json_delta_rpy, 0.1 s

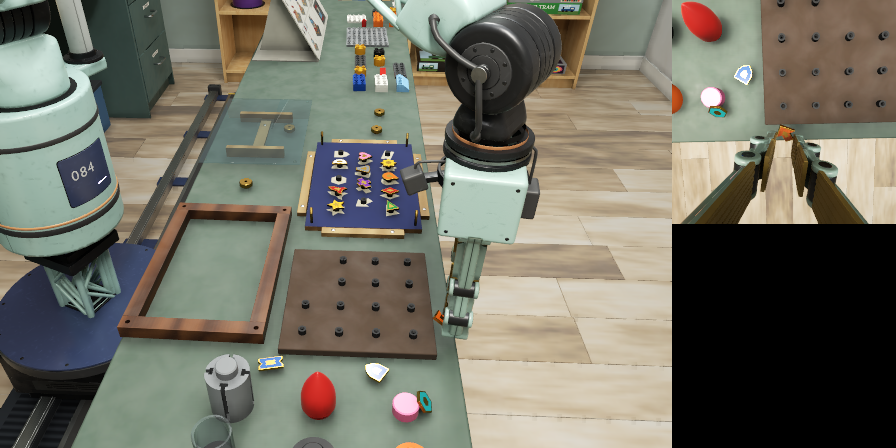R 1007 -206 59, 0 0 -100, -22 98 0, 23. Base. Camera 1082 -745 589, -33 73 -60, 91 42 0

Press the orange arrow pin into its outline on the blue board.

{"arm": {"position": {"x": -12.6, "y": 2.3, "z": 5.8}, "rotation": {"roll": 0.0, "pitch": 0.0, "yaw": -0.5}, "grip": 0.12}}
